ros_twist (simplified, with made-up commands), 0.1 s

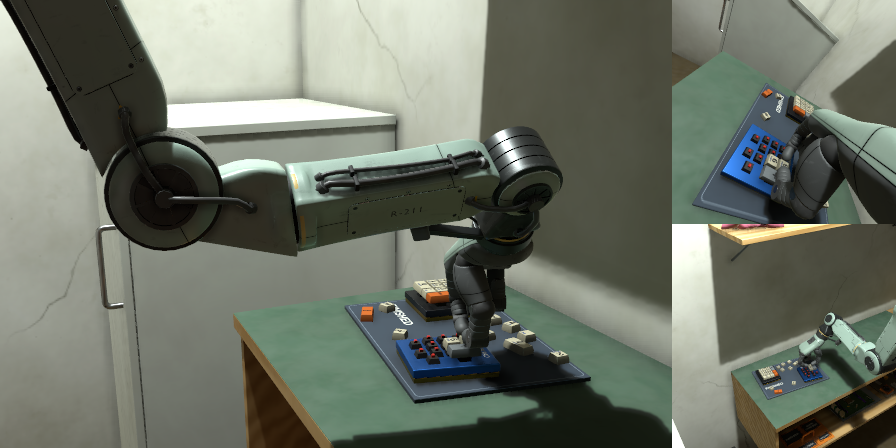R 579 2 39, 0 0 -100, 40 92 0, 3, tips 22 39 129, 24 70 132, 8 53 78, -13 51 69. Camera 62 -713 394, 42 88 -23, 90 -44 -2

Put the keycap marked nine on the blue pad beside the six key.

twist: {linear: {x: 0.000, y: 0.000, z: 0.000}, angular: {x: 0.00, y: 0.00, z: 0.00}}
gripper: {position: 0.001}
thumb: {thumb_x: -0.007, thumb_y: -0.021, thumb_z: 0.009}
index: {index_x: -0.001, index_y: 0.023, index_z: 0.016}
middle: {middle_x: 0.000, middle_y: 0.000, middle_z: 0.000}
ring: {ring_x: 0.000, ring_y: 0.000, ring_z: 0.000}
